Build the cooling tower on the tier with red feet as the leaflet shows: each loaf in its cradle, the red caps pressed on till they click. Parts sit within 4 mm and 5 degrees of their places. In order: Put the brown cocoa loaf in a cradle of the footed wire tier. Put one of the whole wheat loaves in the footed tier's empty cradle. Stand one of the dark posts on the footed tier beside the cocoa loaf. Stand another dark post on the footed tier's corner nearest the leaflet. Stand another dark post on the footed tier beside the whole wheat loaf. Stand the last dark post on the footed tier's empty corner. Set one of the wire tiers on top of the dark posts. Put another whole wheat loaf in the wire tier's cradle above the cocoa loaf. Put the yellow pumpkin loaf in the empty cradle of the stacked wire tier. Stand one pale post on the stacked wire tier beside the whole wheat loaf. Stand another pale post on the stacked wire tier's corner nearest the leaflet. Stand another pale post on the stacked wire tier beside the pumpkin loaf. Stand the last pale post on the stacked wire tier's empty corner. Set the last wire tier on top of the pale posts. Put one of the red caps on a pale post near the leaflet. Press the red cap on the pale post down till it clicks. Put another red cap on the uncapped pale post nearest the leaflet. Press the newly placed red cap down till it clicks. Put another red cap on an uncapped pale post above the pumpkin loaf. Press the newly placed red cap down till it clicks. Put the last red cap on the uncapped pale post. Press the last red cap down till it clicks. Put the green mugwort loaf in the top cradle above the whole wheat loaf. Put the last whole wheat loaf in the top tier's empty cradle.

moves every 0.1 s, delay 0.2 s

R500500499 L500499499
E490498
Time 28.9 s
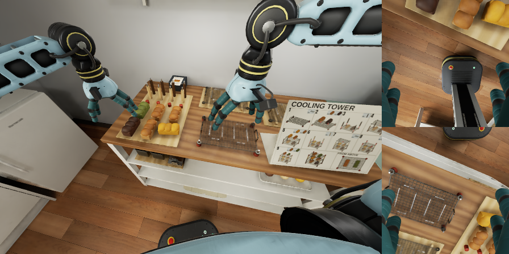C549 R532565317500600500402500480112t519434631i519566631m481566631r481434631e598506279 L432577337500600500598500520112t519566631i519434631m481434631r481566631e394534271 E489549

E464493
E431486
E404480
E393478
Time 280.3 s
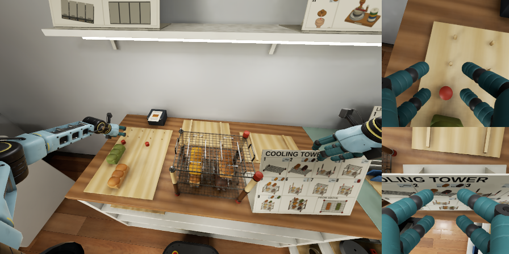C544 R611588312501597524600500499026t518479631i519521631m481521631r481478631e627553226 L390642387497582557600500506037t518527631i519474631m481474631r481527631e390563286 E506544

hold
L502499498
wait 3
L500511499
L500524499
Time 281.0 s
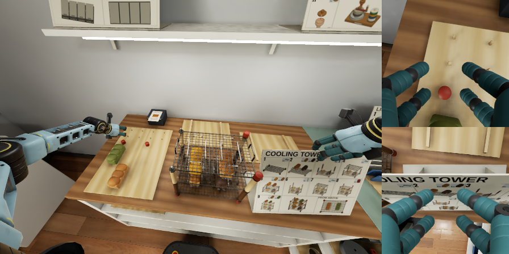C544 R611588312501597524600500499026t518479631i519521631m481521631r481478631e627553226 L390642387497582557600500506037t518527631i519474631m481474631r481527631e390563286 E506544

L500533498
L500533498500499500500
L500527498
L500520498
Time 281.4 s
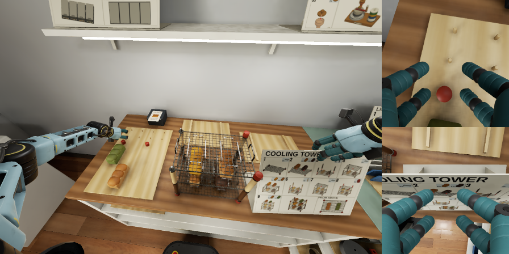C544 R611588312501597524600500499026t518479631i519521631m481521631r481478631e627553226 L390651387497582557600500506037t518527631i519474631m481474631r481527631e394568288 E506544

L500510499
hold
hold
hold
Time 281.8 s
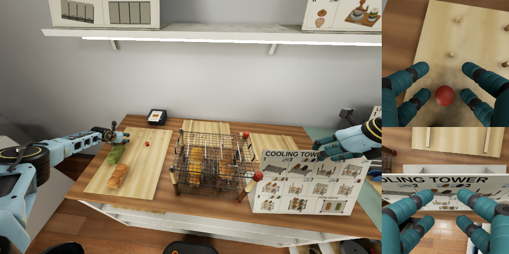C544 R611588312501597525600500499026t518479631i519521631m481521631r481478631e627553226 L390656387496582557600500507037t518527631i519474631m481474631r481527631e396571289 E506544

Lt500495500i500505500m500505500r500495500
hold
Lt500495500i500505500r500495500
Lt500495500i500505500m500505500r500495500
Lt500495500i500505500m500505500r500495500
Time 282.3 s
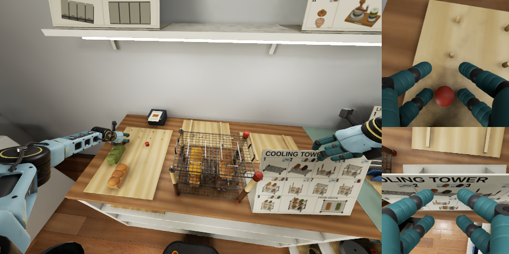C544 R611588312501597524600500499026t518479631i519521631m481521631r481478631e627553226 L390656387496582557600500507028t518522631i519478631m481478631r481522631e396571290 E506544

Lt500497499i500503499m500503499r500496499
Lt500492497i500513496m500512496r500487496
Lt500487495i500519492m500520492r500480492
L501493498t500490496m500518493
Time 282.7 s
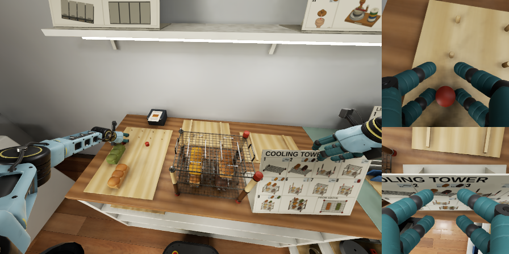C544 R611588312501597524600500499026t518479631i519521631m481521631r481478631e627553226 L390656387496582557600500507015t518516630i519484630m481482630r481517631e396571290 E506544

L502480498t500506503i500492504m500500501r500500501
L509467496r500501501
L520458491500498500500
L534456487500496500500m500502500r500499500
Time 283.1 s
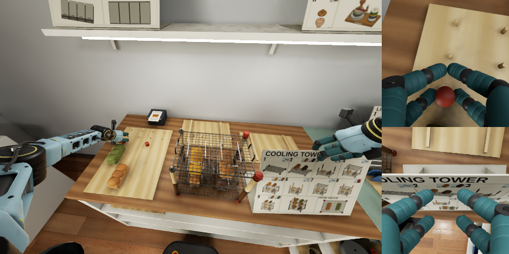C544 R611588312501597524600500499026t518479631i519521631m481521631r481478631e627553226 L391651386496582557600500507010t518514630i519488630m481481631r481518631e393568288 E506544

L544459483500495500500i500498500
L550463482500495500500m500503500r500498500
L553466481500495500500
L553466481500495500500m500503499r500497499
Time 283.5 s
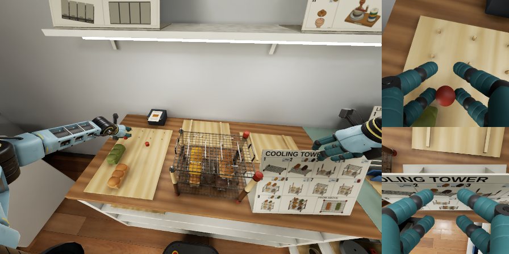C544 R611588313501597524600500499026t518479631i519521631m481521631r481478631e627553226 L404637382493582557599500512017t518517631i519483631m481482632r481519632e388559284 E506544

L554466481500495500500e503489505
L553466481500495499500e506487509
L553467481500495499500r500497499e509487512
L553467481499495500500m500503499e512490516
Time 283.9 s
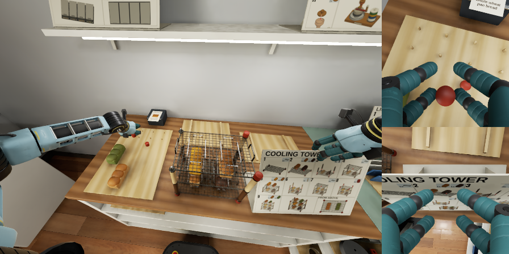C544 R611588313501597524600500499026t518479631i519521631m481521631r481478631e627553226 L423625375489582557598500518017t518517631i519483631m481482632r481518632e387555284 E506544

L553466481499495500500r500496499e516491518
L554466481499494500500e519490520
L553466481500494500500m500504499e524488523
L553467481500495500500m500504498
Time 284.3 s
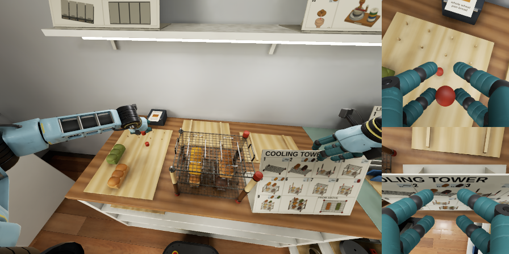C544 R611588313501597524600500499026t518479631i519521631m481521631r481478631e627553226 L441614369486582556597500524017t518517631i519483631m481482632r481518631e392552289 E506544

L553466481500495500500r500496498
L553467480499495500500
L553467480499495500500
L553467480499495500500m500505499r500496499
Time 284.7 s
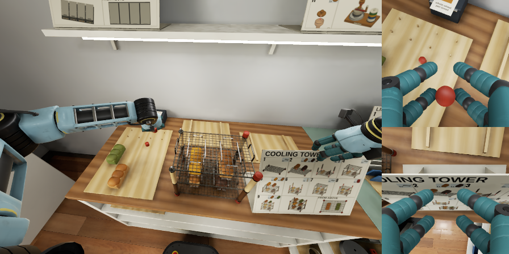C544 R611588312501597524600500499026t518479631i519521631m481521631r481478631e627553226 L459602363482582555595500531017t518517631i519483631m481482631r481518631e401548297 E506544

L553467481500494500500
L551469482500494500500
L547473482500495500500r500495499e545484514
L538484485500496500500
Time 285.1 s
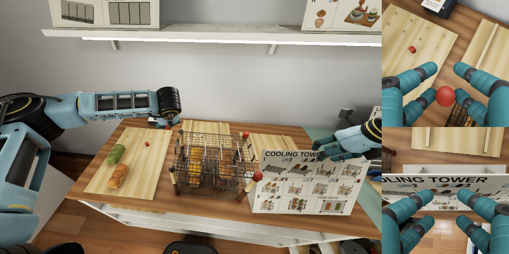C544 R611588312501597524600500499026t518479631i519521631m481521631r481478631e627553226 L477591356478582553593500537017t518517631i519483631m481482631r481518631e416543304 E506544

L526499489
L514510493
L505512496m500505498
L501508498500500499500
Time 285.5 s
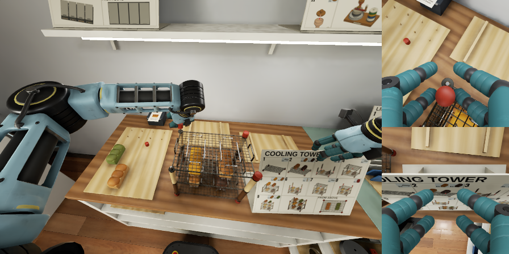C544 R611588312500597524600500499026t518479631i519521631m481521631r481478631e627553226 L488589352476582552591501540017t518517631i519483631m481482631r481518631e426540307 E506544

L499504499m500506498r500494498
hold
L499500499
hold
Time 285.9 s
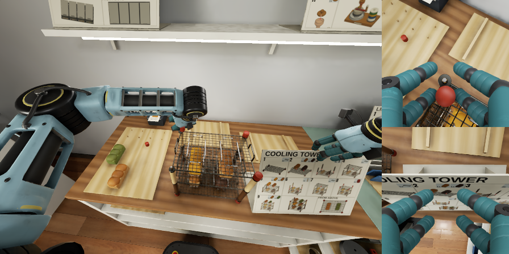C544 R611588312500597525600500499026t518479631i519521631m481521631r481478631e627553226 L489591352477582552591500540017t518517631i519483631m481483631r481517631e427541307 E506544

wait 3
L497500499
hold
Lm500506499r500494499
hold
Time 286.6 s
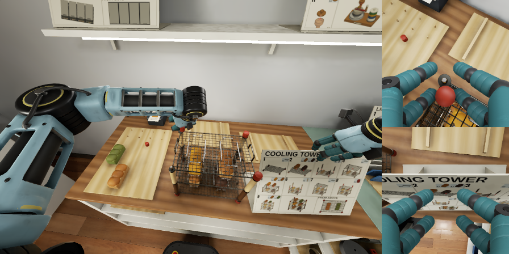C544 R611588312500597524600500499026t518479631i519521631m481521631r481478631e627553226 L489591352477582552591500540017t518517631i519483631m481483631r481517631e426541307 E506544

hold
Lm500507498r500493498
L498499500
L497500502
L496501504
L496502505
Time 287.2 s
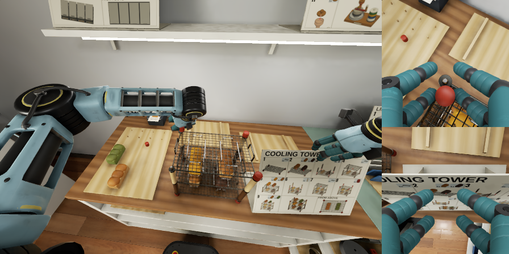C544 R611588312500597525600500499026t518479631i519521631m481521631r481478631e627553226 L488591353477582552592500540017t518517631i519483631m481482632r481517632e426541307 E506544

L496501505
L496501505r500493497
L495501505
L495502505m500508497
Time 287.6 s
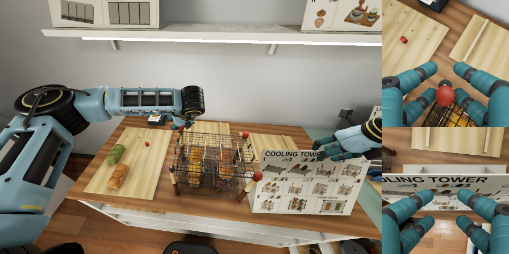C544 R611588312500597524600500499026t518479631i519521631m481521631r481478631e627553226 L487592355477582552591500540017t518517631i519483631m481482632r481517631e426542307 E506544

L496502504
L497502503
L498503501
L499504500
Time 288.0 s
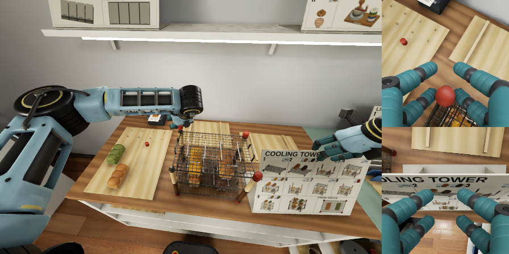C544 R611588312500597525600500499026t518479631i519521631m481521631r481478631e627553226 L486593357477582552591500540017t518517631i519483631m481483631r481517631e425542307 E506544

L499504499
L499505499
L499505498
L499506498r500492498
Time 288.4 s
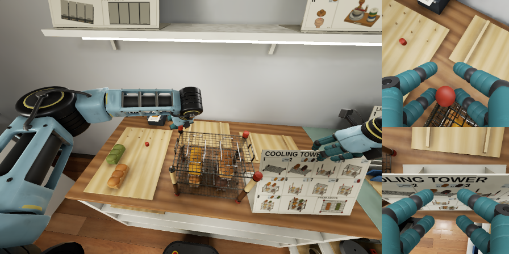C544 R611588312500597525600500499026t518479631i519521631m481521631r481478631e627553226 L486594357477582552591500540017t518517631i519483631m481483631r481517631e425543307 E506544

L499506499
L498506499
L498505499
hold
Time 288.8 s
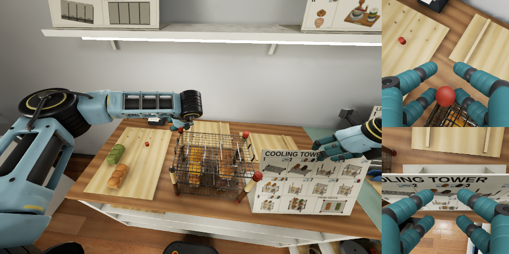C544 R611588312500597525600500499026t518479631i519521631m481521631r481478631e627553226 L487597357477582552591500540017t518517631i519483631m481483631r481517631e425544308 E506544

hold
L499499499
hold
Lr500492497
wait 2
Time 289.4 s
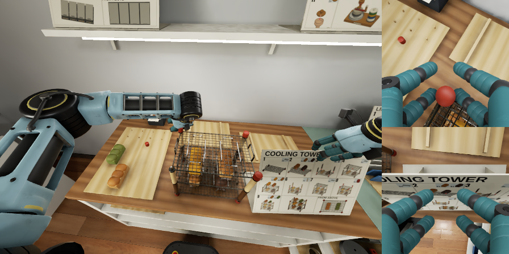C544 R611588312500597524600500499026t518479631i519521631m481521631r481478631e627553226 L486597357477582552591500540017t518517631i519483631m481483631r481517631e425544308 E506544

Lr500492497
Lt500505500i500495500m500503497r500496498
Lt500510500i500491500m500497498r500503498
Lm500496498r500505499
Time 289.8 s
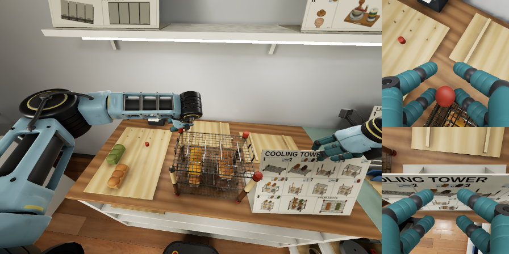C544 R611588312500597525600500499026t518479631i519521631m481521631r481478631e627553226 L486597357477582552592500540019t518518631i519482631m481482631r481517631e425544308 E506544

Lm500495499r500506499
Li500497500m500494501r500506501
Lr500505501
hold
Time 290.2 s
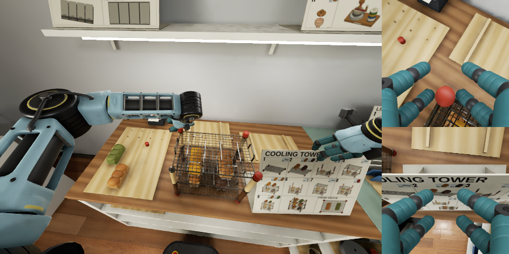C544 R611588312500597525600500499026t518479631i519521631m481521631r481478631e627553226 L486597357477582552592500540036t518526631i519474631m481477629r481523630e425544308 E506544

L499492499m500498501r500502501
L498483499
L492480496
L485484492
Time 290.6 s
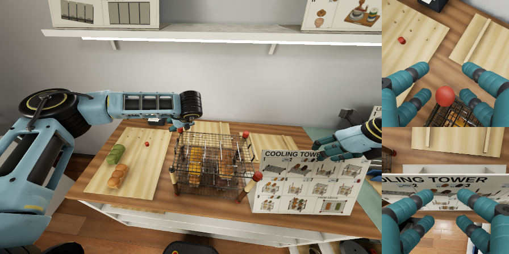C544 R611588312500597524600500499026t518479631i519521631m481521631r481478631e627553226 L487595357477582552592500540037t518527631i519474631m481474631r481526631e425543307 E506544

L482491491
L484498492
L489503495
L495507497
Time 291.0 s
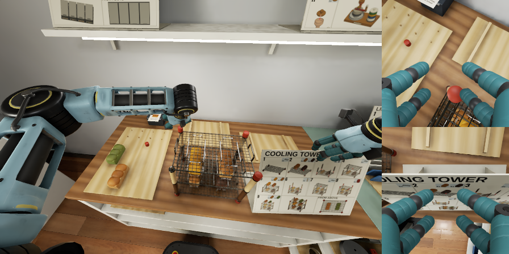C544 R611588312500597525600500499026t518479631i519521631m481521631r481478631e627553226 L482591355477582553592500540037t518527631i519474631m481474631r481526631e420542306 E506544

L497509499
L498512500
hold
hold
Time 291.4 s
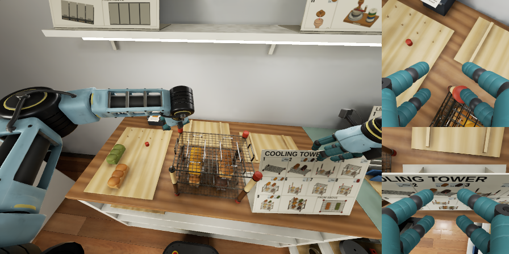C544 R611588313500597525600500499026t518479631i519521631m481521631r481478631e627553227 L481592355478582553591499541037t518527631i519474631m481474631r481527630e419542306 E506544

hold
L497510501
hold
L497508500r500499502
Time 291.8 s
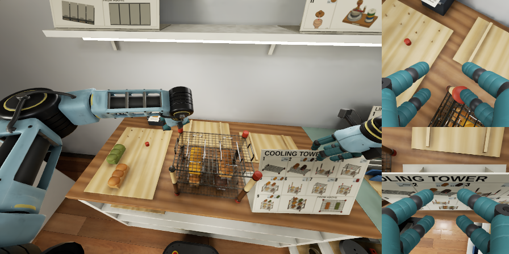C544 R611588313500597525600500499026t518479631i519521631m481521631r481478631e627553227 L481592355479582553591497541037t518527631i519474631m481474631r481526630e418543306 E506544

L496498500r500500503
L493488502
L482493508498500502500
L470506515497500501500r500499500
L461524518497500500500
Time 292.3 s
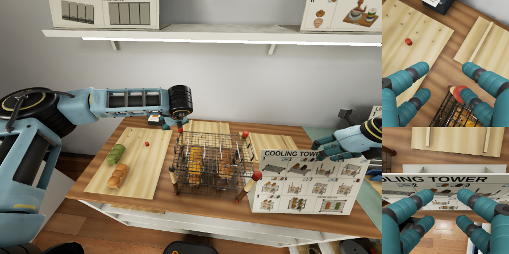C544 R611588313500597524600500499026t518479631i519521631m481521631r481478631e627553227 L480590355478582552591499540037t518527631i519474631m481474631r481527632e417541305 E506544

L458536520497500499500r500500499
L458542520497500498500
L458544521497500498500
L459544521497500499500
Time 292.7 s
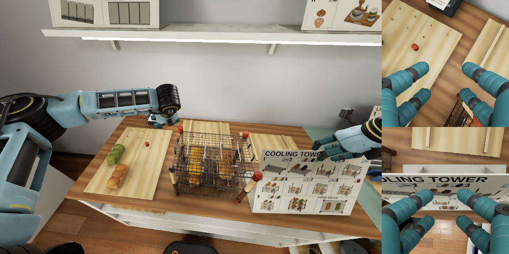C544 R611588312500597525600500499026t518479631i519521631m481521631r481478631e627553226 L467599362478584549591500540037t518527631i519474631m481474631r481526632e409547302 E506544

L459544521497500499500
L459544520497500498500
L458544520497500498500
L458543520497500498500
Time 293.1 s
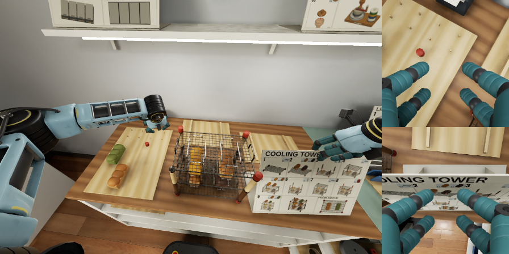C544 R611588312500597525600500499026t518479631i519521631m481521631r481478631e627553226 L454614369479587545591501541037t518527631i519474631m481474631r481526631e404553299 E506544

L459543521497500498500
L461541519
L464538517498500499500
L470531514499501499500e505511502
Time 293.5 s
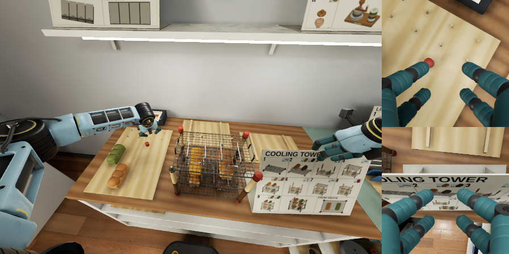C544 R611588312500597525600500499026t518479631i519521631m481521631r481478631e627553226 L440630377481589541591500541037t518527631i519474631m481474631r481526631e403559298 E506544

L477524511499501499500
L485515507
L491509504
L495504501
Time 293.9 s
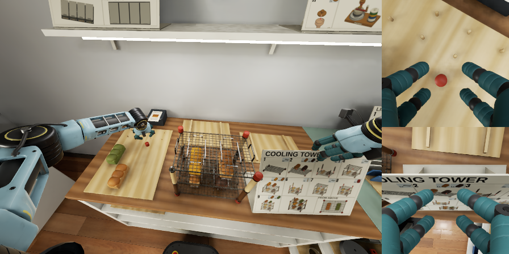C544 R611588312501597525600500499026t518479631i519521631m481521631r481478631e627553226 L430640382483590539592500540037t518527631i519474631m481474631r481526631e404563298 E506544

hold
hold
hold
hold
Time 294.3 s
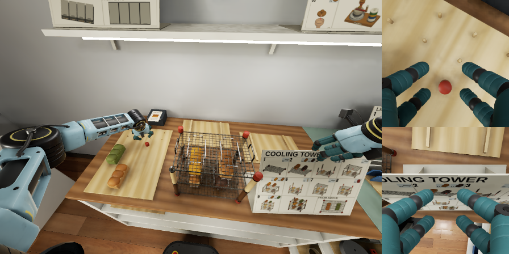C544 R611588312500597524600500499026t518479631i519521631m481521631r481478631e627553226 L428642383483590539592500540037t518527631i519474631m481474631r481526631e404563298 E506544

hold
hold
L501499499
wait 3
L499512499
L499525499
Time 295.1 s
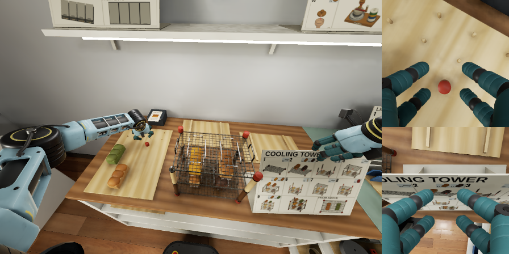C544 R611588312500597524600500499026t518479631i519521631m481521631r481478631e627553226 L428642383483590539592500540037t518527631i519474631m481474631r481526631e404563298 E506544

L499534499499499500500
L500534498
L500528498
L499519498
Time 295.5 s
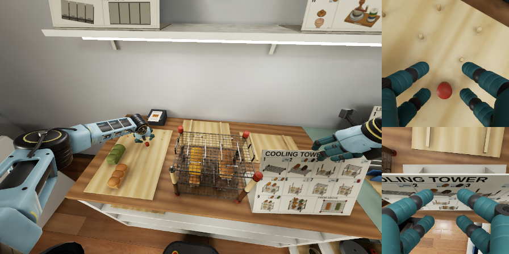C544 R611588312501597525600500499026t518479631i519521631m481521631r481478631e627553226 L428652383482591538591501541037t518527631i519474631m481474631r481526631e408568299 E506544

L500510498
L499504498
hold
hold
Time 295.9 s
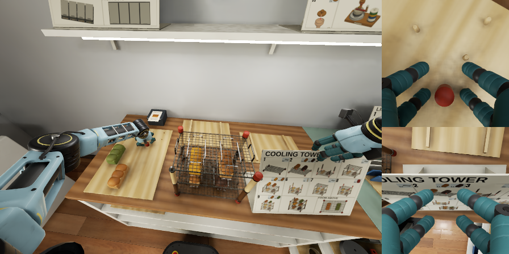C544 R611588312500597525600500499026t518479631i519521631m481521631r481478631e627553226 L428657382482591538591501541037t518527631i519474631m481474631r481526631e410571300 E506544

Lt500495500i500505500m500505500r500494500
hold
Lt500495500i500505500m500505500r500494500
Lt500495500i500505500m500505500r500494500
Lt500495500i500505500m500505500
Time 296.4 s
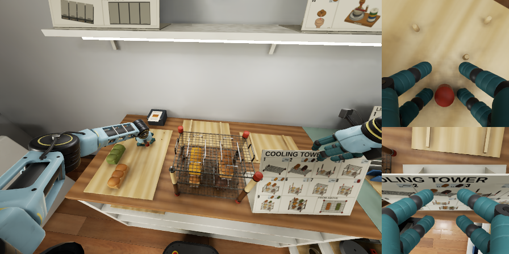C544 R611588312500597524600500499026t518479631i519521631m481521631r481478631e627553226 L428657382482591538591501541028t518522631i519478631m481478631r481521631e410571300 E506544

Lt500497499i500504499m500504499r500495498
Lt500492497i500512496m500511496r500487495
Lt500499500i500501500m500502500r500499500
L499497499t500501501
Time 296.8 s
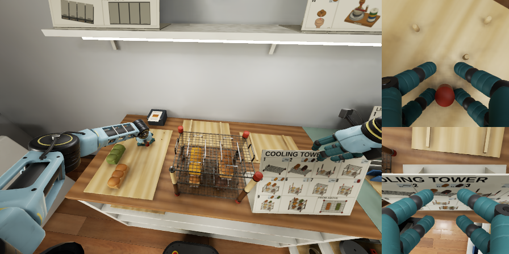C544 R611588312500597524600500499026t518479631i519521631m481521631r481478631e627553226 L428657382482591538591501541015t518516630i519484630m481482631r481517631e410571300 E506544

L500486499m500502501
L500471498
L503455493m500503500
L507444488
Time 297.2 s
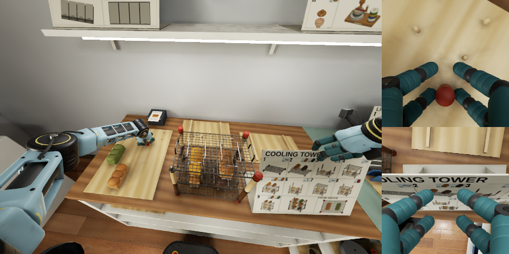C544 R611588312500597524600500499026t518479631i519521631m481521631r481478631e627553226 L428653382482591538591501541017t518516631i519484631m481482632r481518632e408569299 E506544

L514441479m500503499r500498499
L519444471500499499500r500497499
L525451463500497499500e484476491
L530458457499496500500m500503499e489480493
